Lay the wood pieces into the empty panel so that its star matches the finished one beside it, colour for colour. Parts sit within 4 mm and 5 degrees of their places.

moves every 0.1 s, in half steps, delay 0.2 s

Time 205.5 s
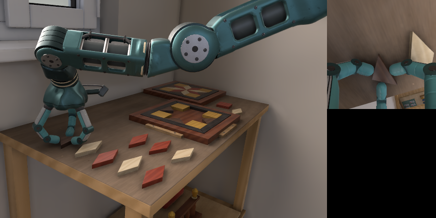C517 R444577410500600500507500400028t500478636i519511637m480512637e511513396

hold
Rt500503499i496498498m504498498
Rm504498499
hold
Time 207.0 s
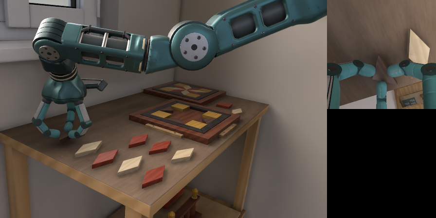C517 R443572410498600500504501400025t500479636i518510636m482511636e511513396

R507484512498534551500
R509488513493534560500
R511488514488538569500
R516488517479544571500
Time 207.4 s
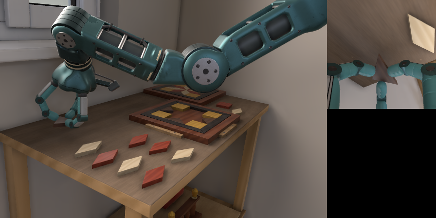C517 R442565413468595503478495403025t500479636i518510636m482511636e520526397

R517488520470548566500
R518486524459552555500
R519486526450556544500
R523488530440556533500
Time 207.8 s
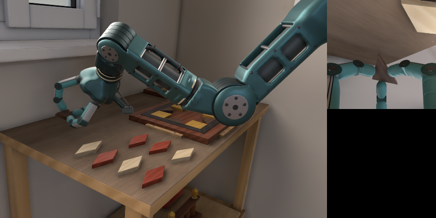C517 R443562417429570507458467416025t500479636i518510636m482511636e537542399

R525490530434554525500
R527490529432552520500
R529492529430552517500
R529494529429552515500
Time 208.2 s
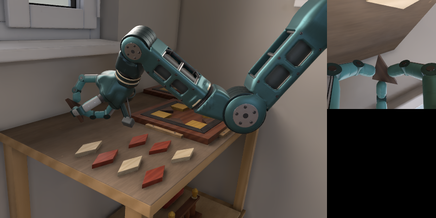C517 R448559423417554513445428458025t500479636i518510636m482511636e544546403

R530494527429552515500
R531494528431552515500
R533496528430552517500
R534498527430552517500
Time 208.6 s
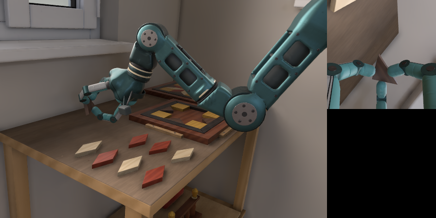C517 R453558429417553518450415519025t500479636i518510636m482511636e547547409

R534500525430552517500i497498499m504498497
R536500525431552515500
R536502525430552513500
R536502525432554505500
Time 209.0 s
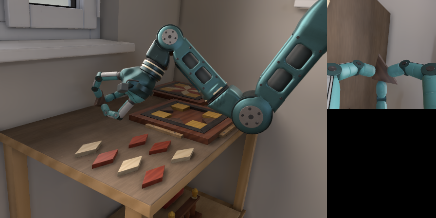C517 R460557434419553523477434572025t500479636i518510636m482511636e555550413

R536502525432556499500
R535502523434558489500
R534504520437558482500
R532504518441558472500
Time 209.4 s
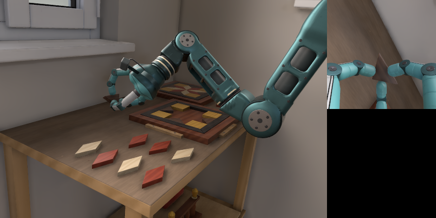C517 R468558440426562525513477596025t500479636i518511637m482510636e562552414

R530506517446558463500
R528508517451556454500
R529508515454556449500
R532512513458556444500
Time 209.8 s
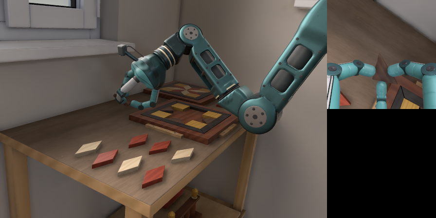C517 R476559444450584520551510585025t500479636i518511637m482510636e559550417

R537516509464556446500
R537518502476546460500
R536520498489532480500
R538508507498520493500
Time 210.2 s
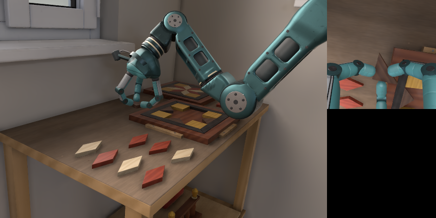C517 R483562446490599505583505555025t500479636i518511637m482510636e549544424

R541490522502514499500
R557482546506516500500
R578486567509524498500
R592492577511530499500i496497497m504499498
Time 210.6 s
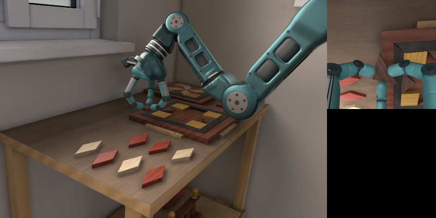C517 R492563448500600501592500539025t500479636i518511637m482510636e551545424

R596498578511530499500
R596506578511530497500
R594512577508532494500
R587520573506530493500
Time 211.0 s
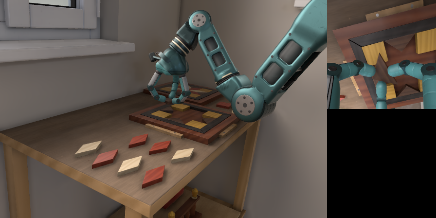C517 R509562463501600507598498521025t500479636i518511636m482510636e560548427

R577528566506528495500
R555532547503520497500t500502499i496497498m503499499
R532530526503510497500i497498498m502500499
R512518510502504499500t500501499m502500499
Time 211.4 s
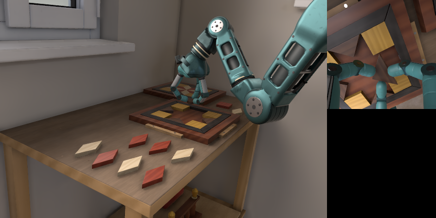C517 R527565478506599511600494499025t500479636i518511636m482510636e568550429

Ri497497498m502500499
Rm502500499
Rm502500499
hold
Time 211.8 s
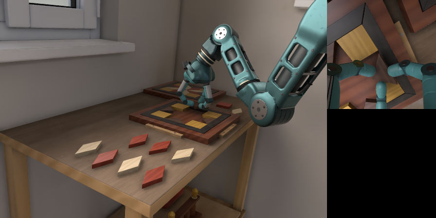C517 R531570482507599512600493494025t500479636i518510636m482511636e571551427

R498504499502498499500
R498506499504496499500
R499510498
R498512499
